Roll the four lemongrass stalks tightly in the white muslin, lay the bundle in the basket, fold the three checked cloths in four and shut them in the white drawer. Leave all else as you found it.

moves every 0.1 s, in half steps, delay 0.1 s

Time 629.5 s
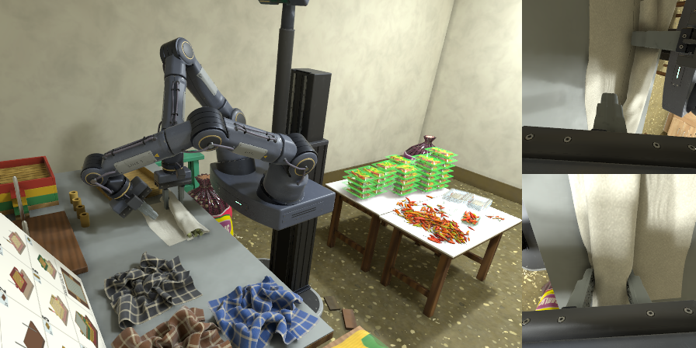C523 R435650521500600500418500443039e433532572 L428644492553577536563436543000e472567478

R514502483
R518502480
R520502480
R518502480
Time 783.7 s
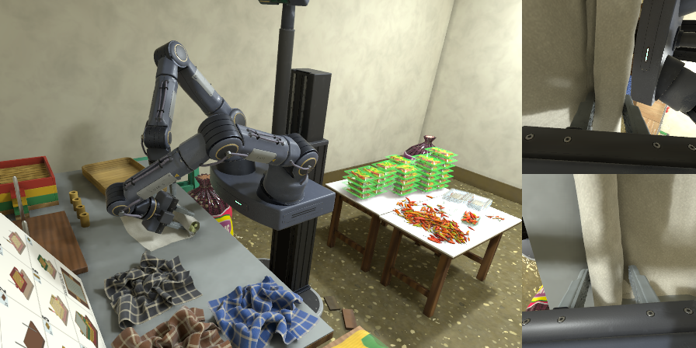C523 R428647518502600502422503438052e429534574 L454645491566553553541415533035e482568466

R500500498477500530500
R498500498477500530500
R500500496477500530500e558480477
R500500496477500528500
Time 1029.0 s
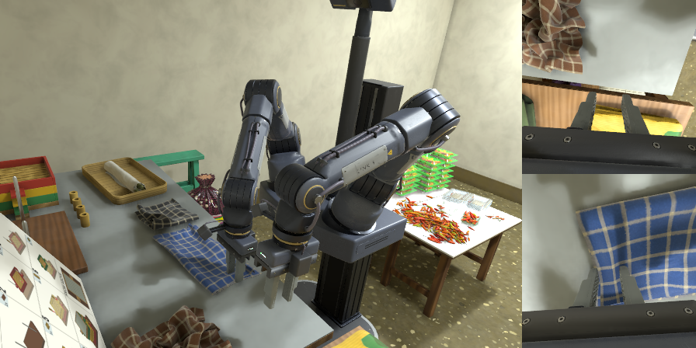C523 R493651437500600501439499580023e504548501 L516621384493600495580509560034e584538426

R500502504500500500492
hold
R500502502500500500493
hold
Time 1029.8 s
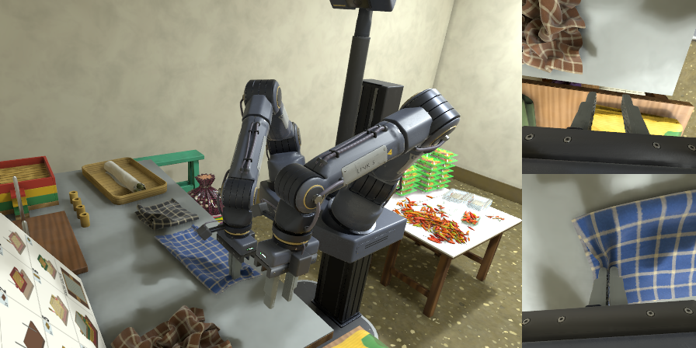C523 R493651437499600501439499580002e503549501 L516621384493600495580509560034e584538426

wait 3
R500494504
R499486506
R495478508498500500500
R493474509
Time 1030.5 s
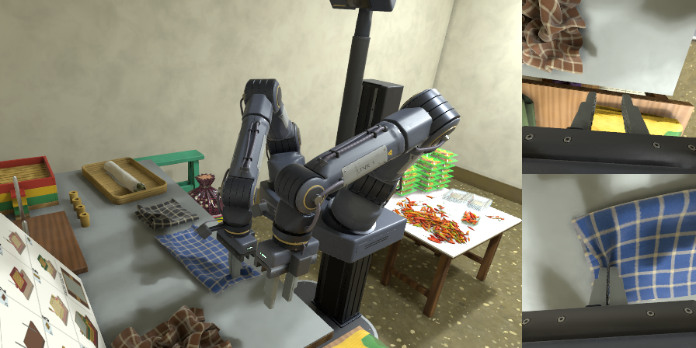C523 R493650437499600501439499580002e503548502 L516621384493600495580509560034e584538426

R493478509
R495484508
hold
R500496502498500500500
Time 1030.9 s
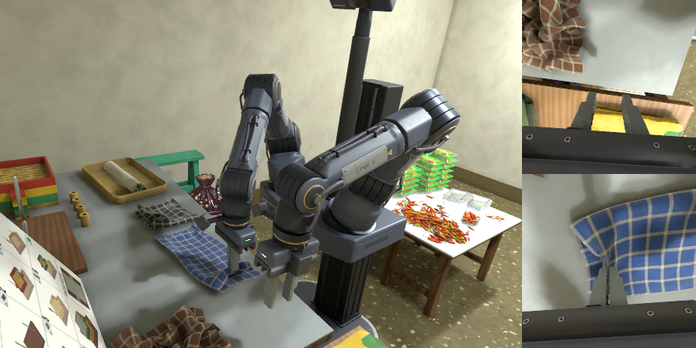C523 R491646439500600500439499580002e503545504 L516621384493600495580509560034e584538426

hold
hold
R502506504502500500500
R501512506504500502500
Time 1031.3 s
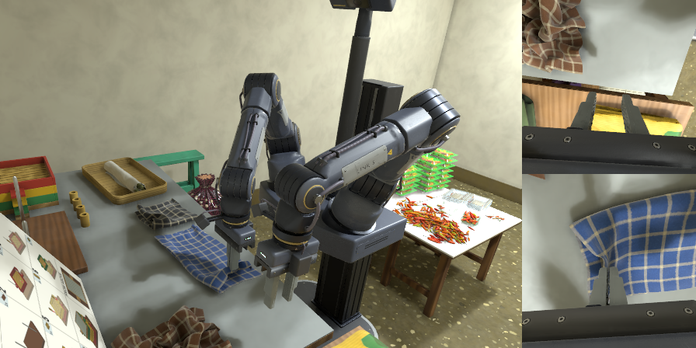C523 R491646439500600500439500580002e503545504 L516621384493600495580509560034e584538426

R500510504504500502500
R500502502
hold
hold
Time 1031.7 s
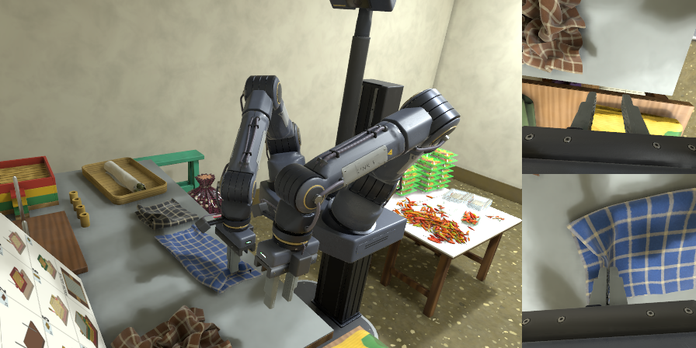C523 R491648439499600502439497580002e503546503 L516621384493600495580509560034e584538426

R502498502500500500538
hold
hold
hold
hold
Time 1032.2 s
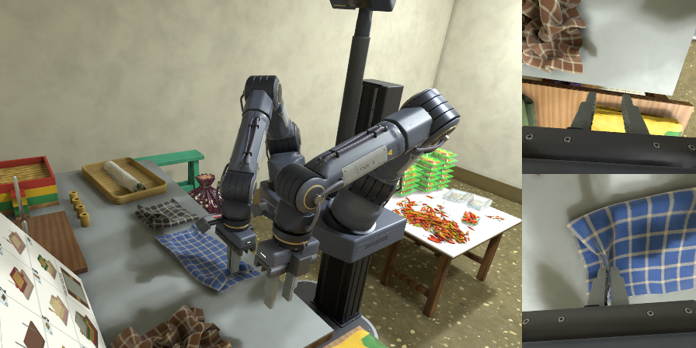C523 R491647439499600502439497580012e504546503 L516621384493600495580509560034e584538426

hold
hold
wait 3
R502508500
R502514498
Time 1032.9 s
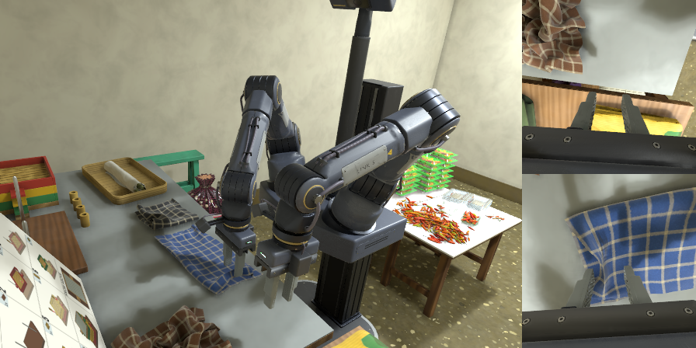C523 R491648439499600502439497580040e503546503 L516621384493600495580509560034e584538426

hold
R502502502
hold
hold
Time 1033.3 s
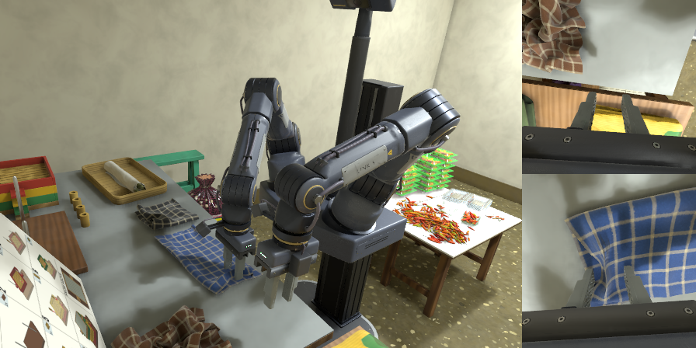C523 R492650438499600502439497580040e504547502 L516621384493600495580509560034e584538426

R502498498500500500491
R505500494
hold
R502498500
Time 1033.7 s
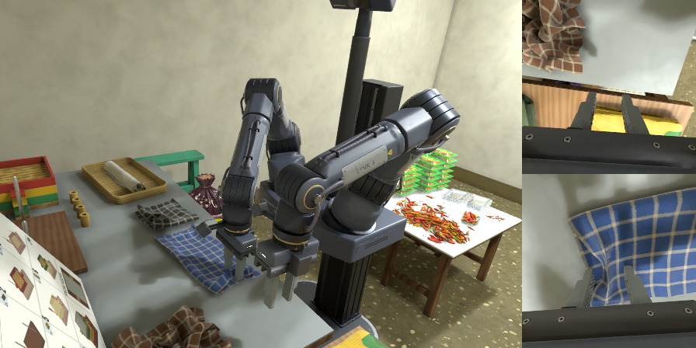C523 R492650438499600502439497580040e504548501 L516621384493600495580509560034e584538426

hold
hold
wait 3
R500506502
R500514502
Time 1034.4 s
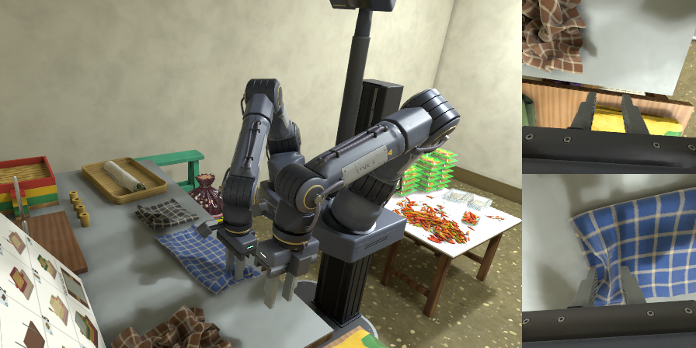C523 R492650438499600502439497580031e504548501 L516621384493600495580509560034e584538426

R500512502
hold
hold
R502504504500500500492
hold
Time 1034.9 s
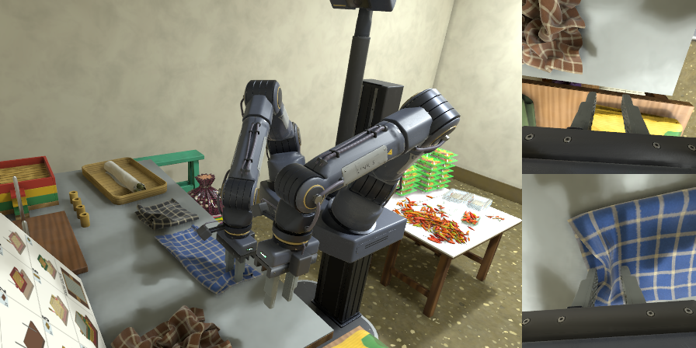C523 R492651437499600502439498580031e504549501 L516621384493600495580509560034e584538426

hold
R500504504502500502492
hold
R499504506502500500493
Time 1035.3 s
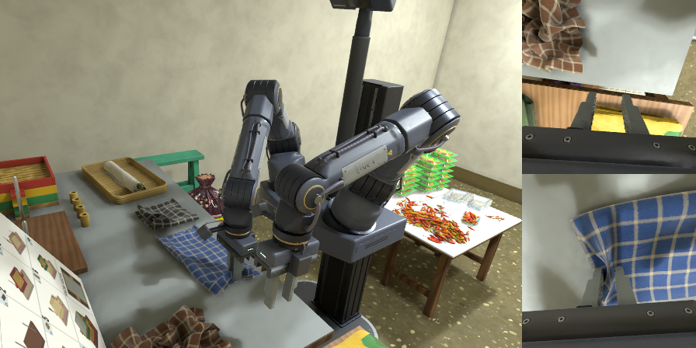C523 R493651437498600502439498579016e504549501 L516621384493600495580509560034e584538426

hold
R499504506500500500497
hold
R500504504502500500497
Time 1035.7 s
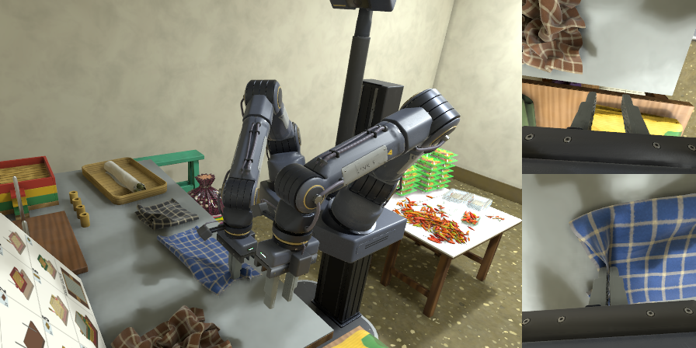C523 R493651437499600501439498579002e504549501 L516621384493600495580509560034e584538426

hold
hold
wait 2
R499496506
R499488506
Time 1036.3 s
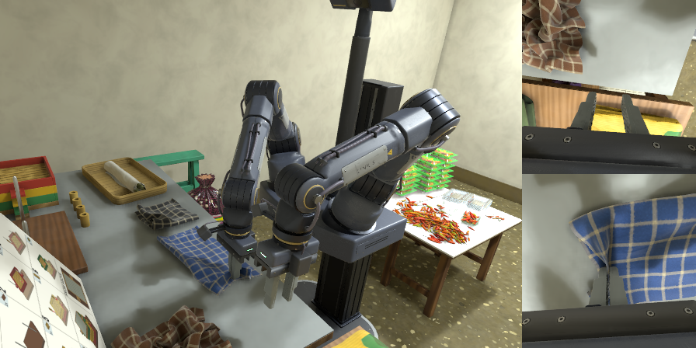C523 R493651437499600502439497579002e504549501 L516621384493600495580509560034e584538426

R497476506498500500500
R495470508496500498500
R495476508496500498500
R495486508
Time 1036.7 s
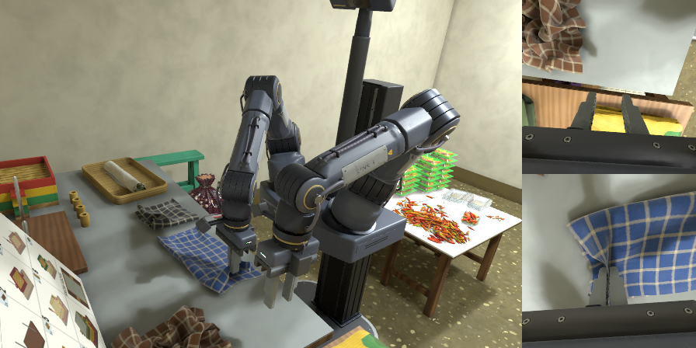C523 R492647438499600501439499580002e503546503 L516621384493600495580509560034e584538426

R498492504498500500500
hold
hold
R497510508
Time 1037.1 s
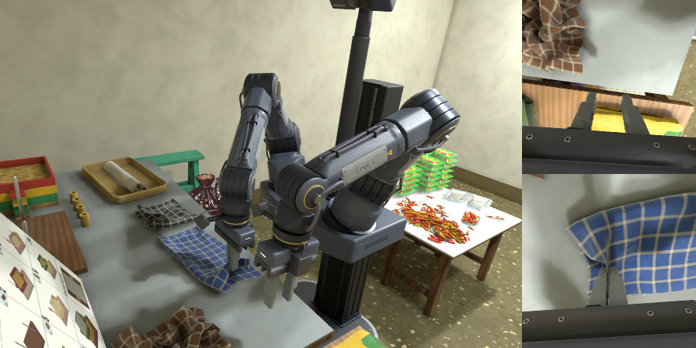C523 R491646439500600500439500580002e503545504 L516621384493600495580509560034e584538426

R495520512
R495516510
R498504504
hold
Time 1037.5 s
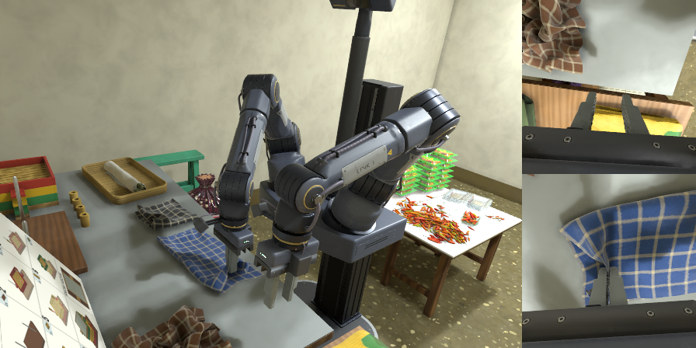C523 R490649440500600500439500580002e502545504 L516621384493600495580509560034e584538426

hold
hold
R502498502500500500532
hold
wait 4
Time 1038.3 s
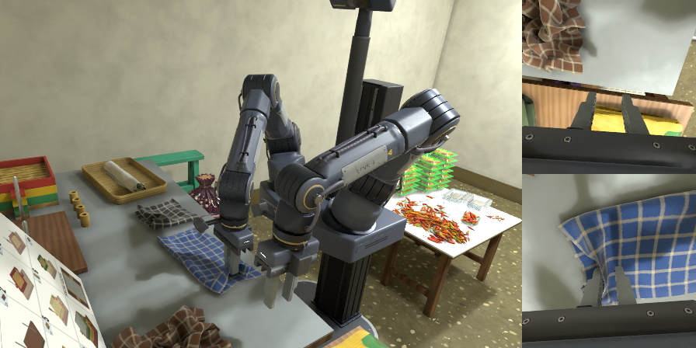C523 R490649440500600500439500580023e502546504 L516621384493600495580509560034e584538426

hold
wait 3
R504500496
R509502489
R516502481
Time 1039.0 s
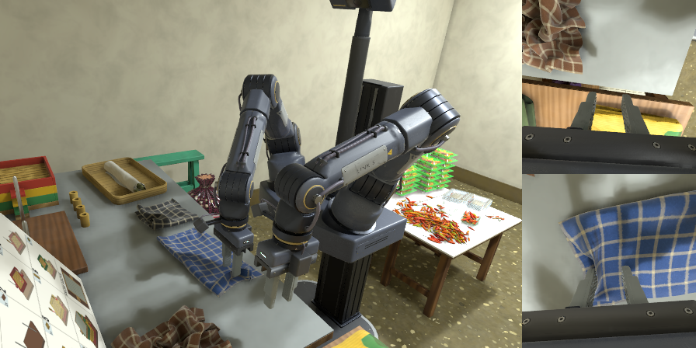C523 R491649439500600500439500580034e502546504 L516621384493600495580509560034e584538426

R520502478
R522502474
R520500474
R516494475500496500500
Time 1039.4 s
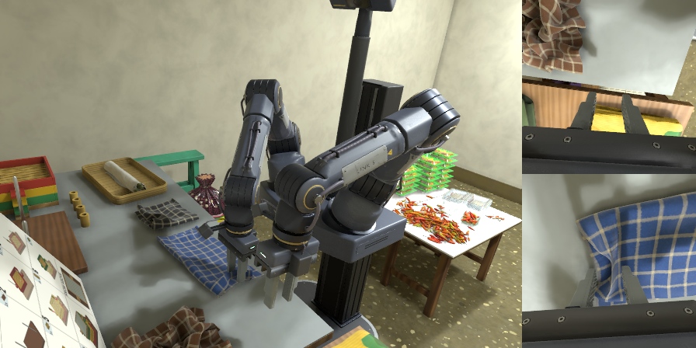C523 R494649435500600500439500580034e504549501 L516621384493600495580509560034e584538426

R512486479498490500500
R505478484498482500500
R503474488500478500500
R501476492500482500500
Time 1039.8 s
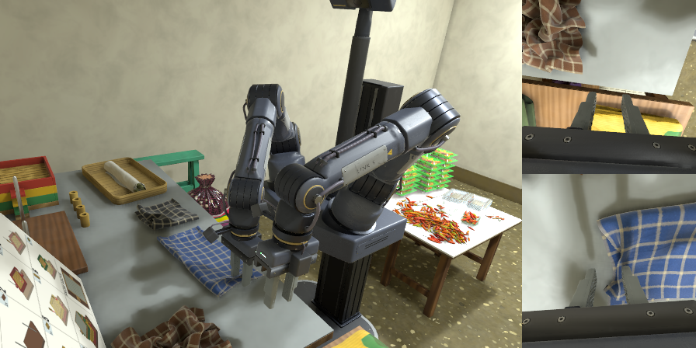C523 R497647430500600500434500575034e506551499 L516621384493600495580509560034e584538426

R500486496500488500500
R498492498
R500496500500498500500
hold
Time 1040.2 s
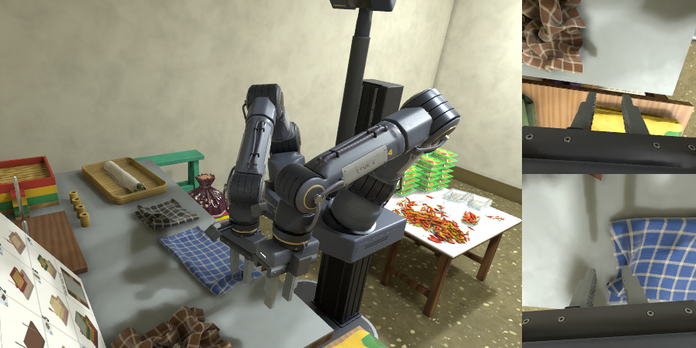C523 R497644428500600500427500568034e505551499 L516621384493600495580509560034e584538426

hold
R498496502500490500500
R494494501500482500500
R492490499500474500500
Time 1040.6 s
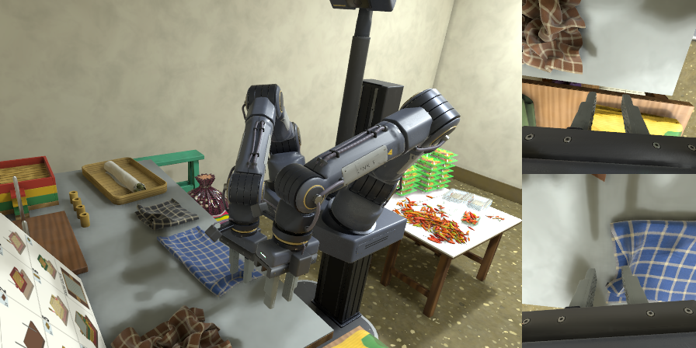C523 R497643428500600500424500565034e505551499 L516621384493600495580509560034e584538426

R490488499498466500500
R490486499498462500500
R488486499500462500500
R488488497500464500500
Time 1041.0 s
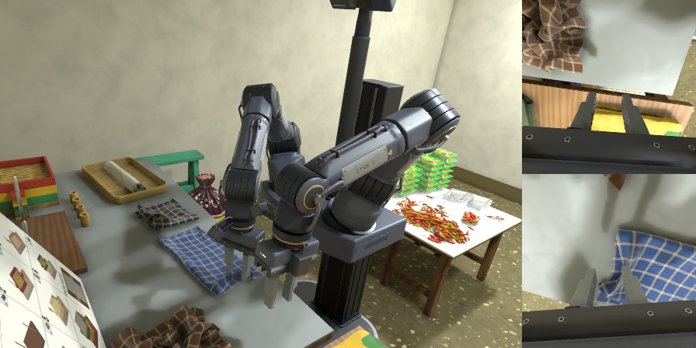C523 R494641427500600500411500545034e502551499 L516621384493600495580509560034e584538426

R488488497500462500500
R490488499500462500500
R490490499500462500500
R486494499500462500500
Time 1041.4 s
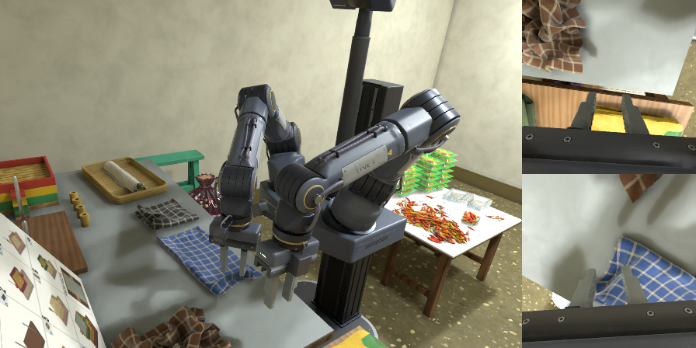C523 R492639426500600500402500519034e500553500 L516621384493600495580509560034e584538426

R488496499500462500500
R488496499498464500500
R488496499498464500500
R486498501500464500500
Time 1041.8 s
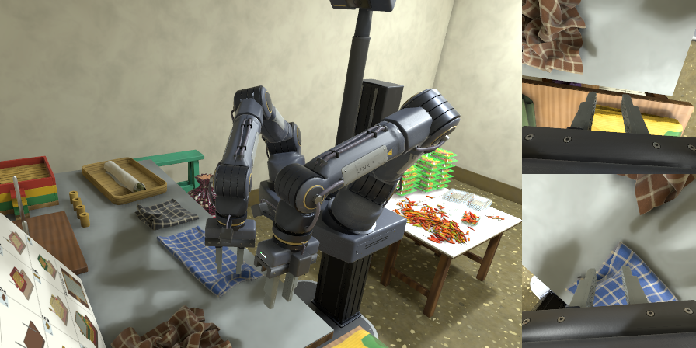C523 R489638425500600500400500491034e497554500 L516621384493600495580509560034e584538426

R488502501500462500500
R488502501500462500500
R486502501500464500500
R488502499500464500500
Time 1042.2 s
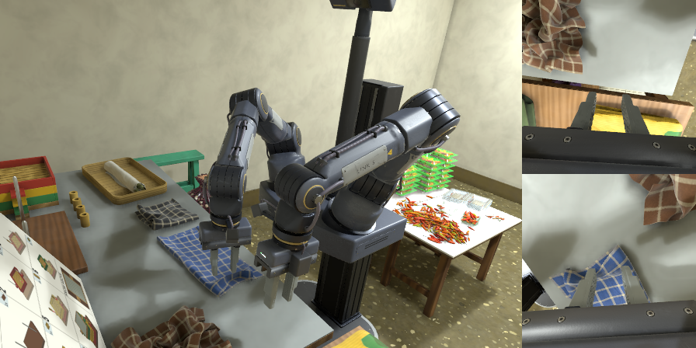C523 R486639425500600500406500465034e494556500 L516621384493600495580509560034e584538426

R488502499498462500500
R486502501498464502500
R486502501500466500500
R492502499500474500500
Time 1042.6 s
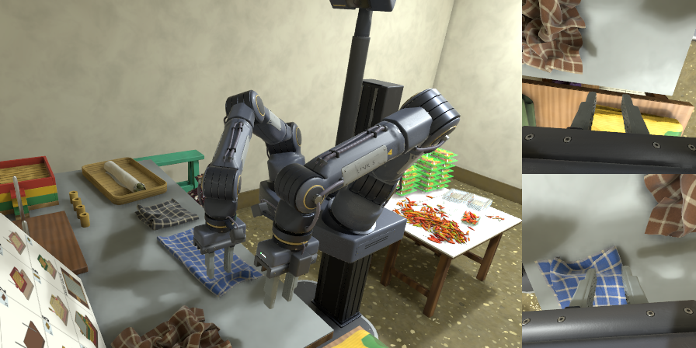C523 R484640424500600500419500442034e492558500 L516621384493600495580509560034e584538426

R496502502500482500500
hold
hold
R500498502
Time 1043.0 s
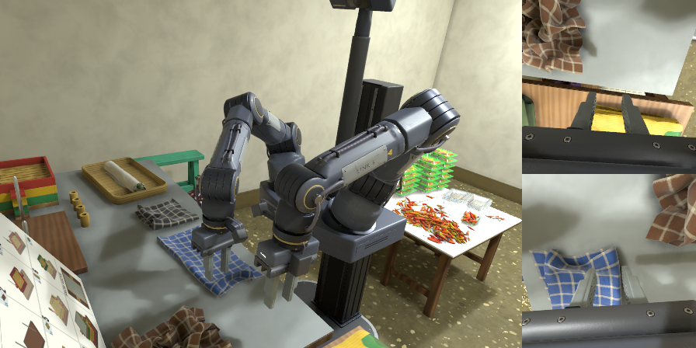C523 R483640424500600500426500433034e491559499 L516621384493600495580509560034e584538426

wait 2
R500506504500498500500
R500516504500494498500
R498526502502492498500
R498530502502490498500
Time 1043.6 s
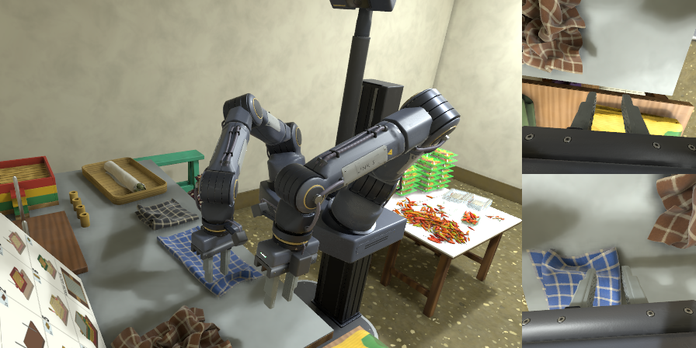C523 R483643424501600500428501431034e491560499 L516621384493600495580509560034e584538426

R500536502502490498500
R500532502502492498500
R500524502
R500516502
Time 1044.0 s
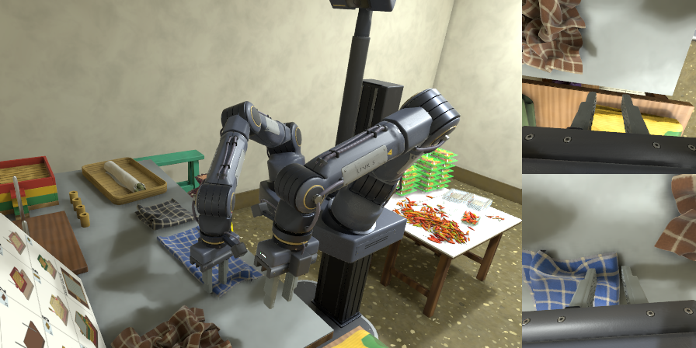C523 R482650424502600503432503427034e490565497 L516621384493600495580509560034e584538426

hold
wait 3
R500498504500500500492
hold
hold
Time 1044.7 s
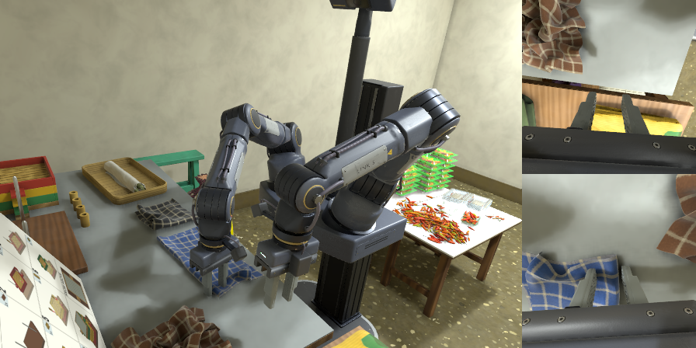C523 R482651424502600503432503427034e490567496 L516621384493600495580509560034e584538426

R502500502
R502500502498500500492
hold
R500498502500500500492
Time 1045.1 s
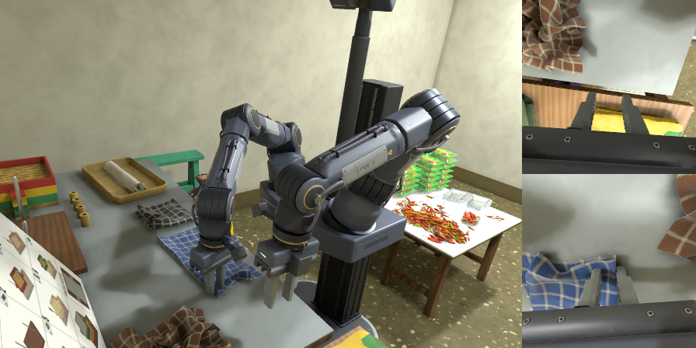C523 R482651424502600502432503427018e490566496 L516621384493600495580509560034e584538426

R500498502
R502500502500500500496
hold
R500500502500500500497
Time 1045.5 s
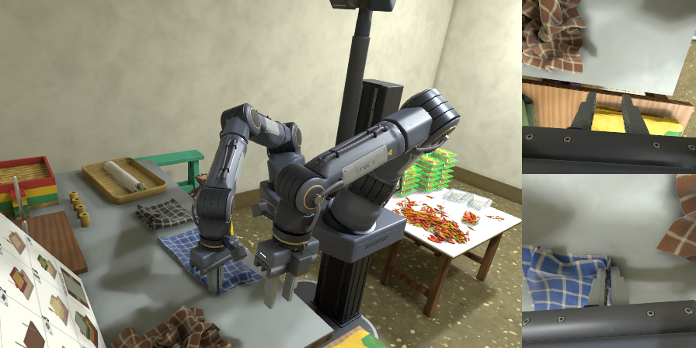C523 R482651424502600503432503427004e490567496 L516621384493600495580509560034e584538426

hold
hold
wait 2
R500496504 L499500508502492498511
R500494504498500498500 L499502512505484494500
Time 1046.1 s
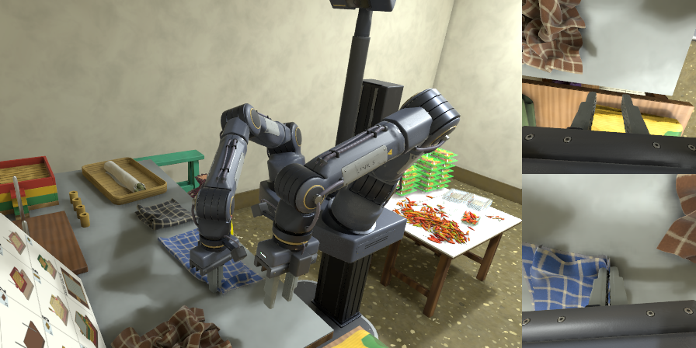C523 R482651424502600503432504427003e490567496 L516621384493600495580509560034e584538426

R500490504498500496500 L498502518509476491500
R500486504498500496500 L498502522511472489500
R500484502498500496500 L496504524513470489500
R502484504498500496500 L496504524513468489500
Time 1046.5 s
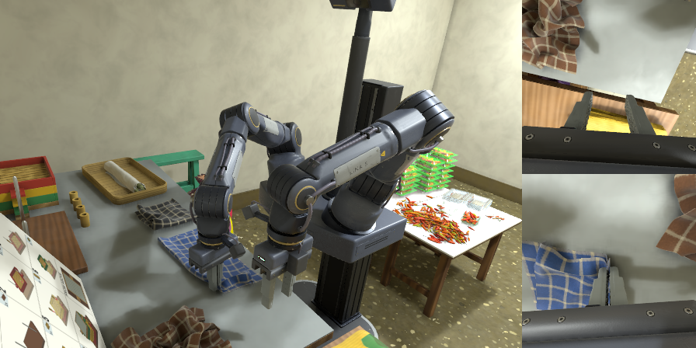C523 R482650424504600502432504427003e489566497 L516622386499600500570501572045e581539425

R500486504498500496500 L498504522511468489500
R500486504498500496500 L498504524513468489500
R500486504499500494500 L498506526515468491500
R502486504499500494500 L496508526514468495500
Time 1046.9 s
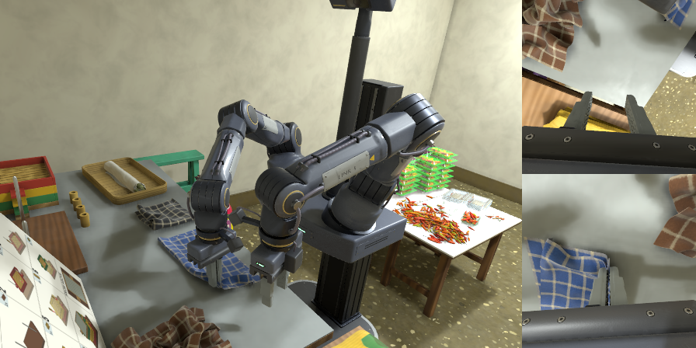C523 R482647424507600501432506427003e487565498 L515624391505599510551489585045e576541424

R499486506499500492500 L496508526514468497500
R499486506499500492500 L498508524516470497500
R500486504499502490500 L498508524516468497500
R502486504499502490500 L498508524516468497500
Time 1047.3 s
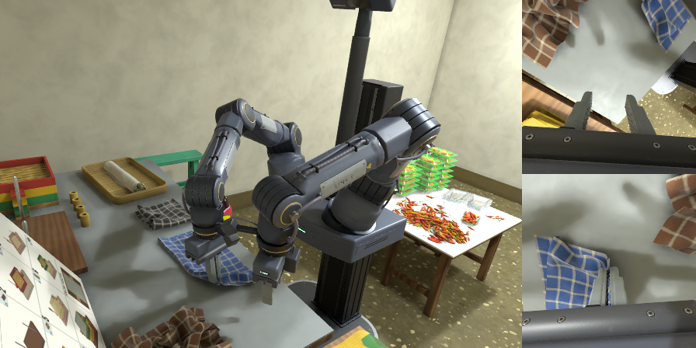C523 R482644425513599500433509427003e485564500 L514626396505597522530477593045e574543422

R499486506499500490500 L498508526516468497500
R499486506499500492500 L496508526516468497500
R499486506499500492500 L496508526516468497500
R502486504499500492500 L496508524516470499500e509512489
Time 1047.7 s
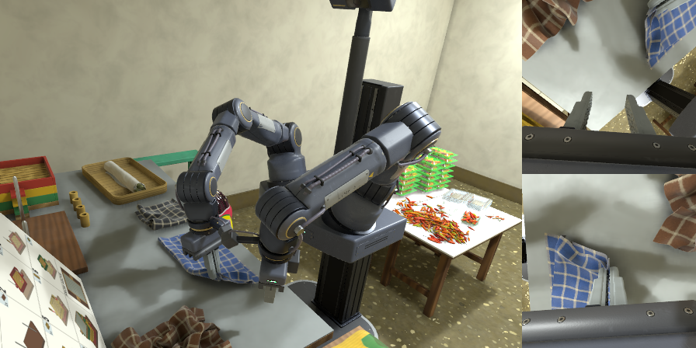C523 R482642425519598500433513427003e483565501 L513628400500594534507466594045e575544421

R499486506499502490500 L496508524516470499500e511512489
R501486506499502490500 L496508526516468499500
R499486506497500490500 L493510528516468499500
R501486506497500490500 L491512529518470504500
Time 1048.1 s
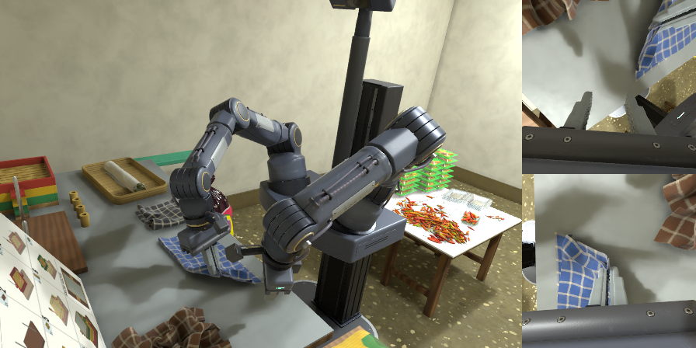C523 R482639426526597499433517428003e481565502 L512630405492589544486455588045e577546420

R499488508497500490500 L489514531517472508500
R499488508499500490500 L489516535519470510500
R501486508499500488500 L489516535519470510500
R501486508497500488500 L489516533519470508500
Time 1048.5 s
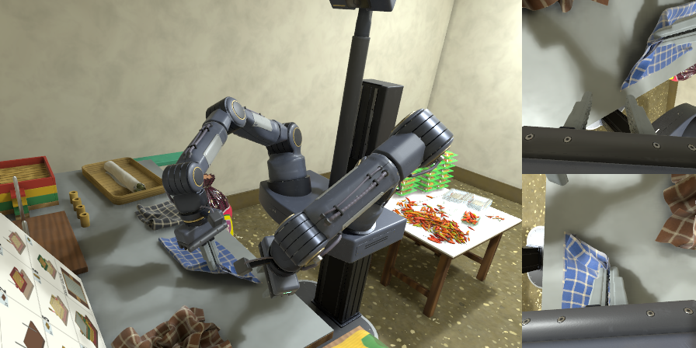C523 R481637427533594497435520427003e478565504 L510633411478582552471443577045e580546419

R499488508497500490500 L487514531517472508500
R499488508497500490500 L489512529515474507500
R501490506499500492500 L492510523511480507500
R501492506 L495506516508486505500
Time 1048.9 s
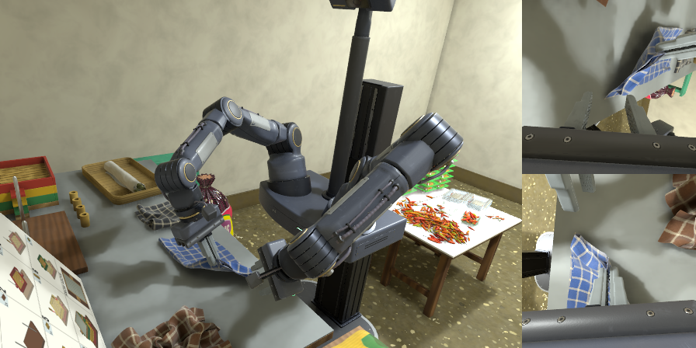C523 R481635428540591496436524427003e476566506 L508637417462574556460432562045e585548417

R502496504500500498500
L500498504502498500500
hold
hold
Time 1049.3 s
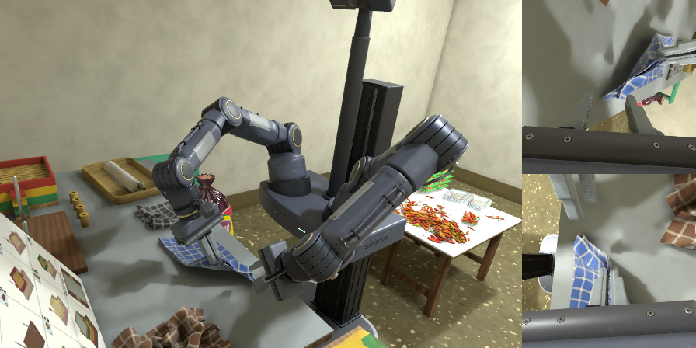C523 R482634428542590495437526427003e475566506 L507638419457571556457429556045e586548417

hold
L498498504497504506500
L495498508497508514500
L491498511494512522500
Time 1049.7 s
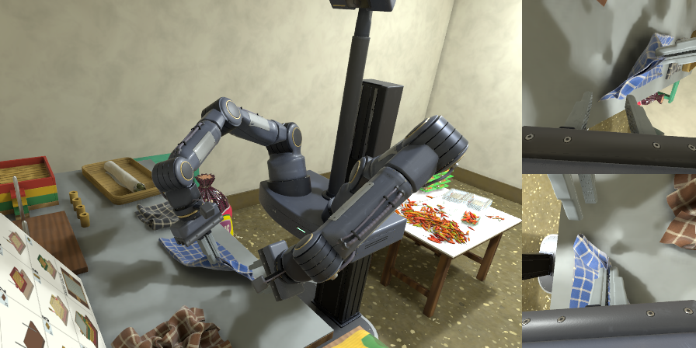C523 R482634428542590495437526427003e475566506 L506637419456570557460429557045e586549417

L489498513494516526500
L487498513493516528500
R500498502 L489498513493516528500
L489496513493516528500
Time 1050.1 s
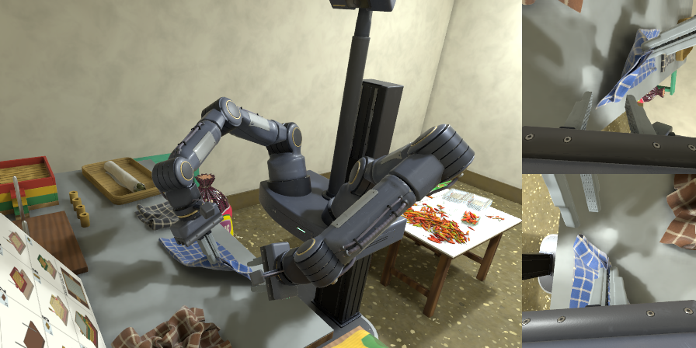C523 R482634428542591495437526427003e475566506 L504637421450564559480426564045e589552415

L487496513493516528500
L487496513493516528500
L489496513493516528500
L489496513493516528500
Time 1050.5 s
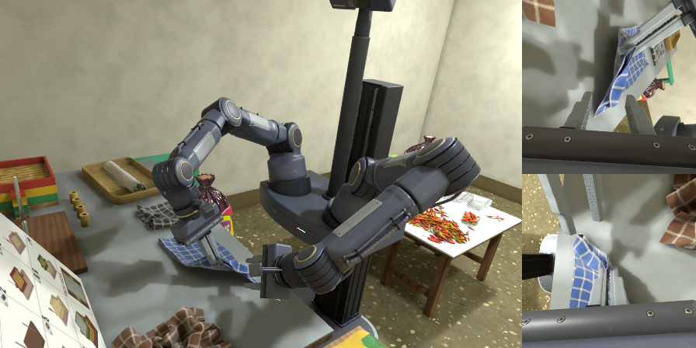C523 R482634428542591495437526427003e475566506 L501637424446556562503427568045e592557412

L489498513493516528500
L489498515493516528500
L489500515496514524500
L484506523497510516500
